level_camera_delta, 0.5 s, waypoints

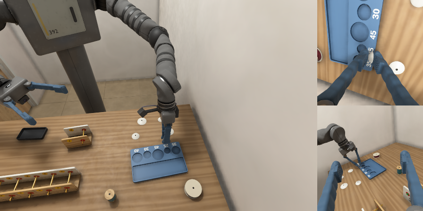R -343 381 351, 94 7 -32, -33 4 -94, 124. L 43 590 355, 3 97 -25, -15 25 96, 9. Camera 644, 2 74 68, 100 -2 0

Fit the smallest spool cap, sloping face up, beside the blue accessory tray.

R500500500500500500500 L510502464498500499498
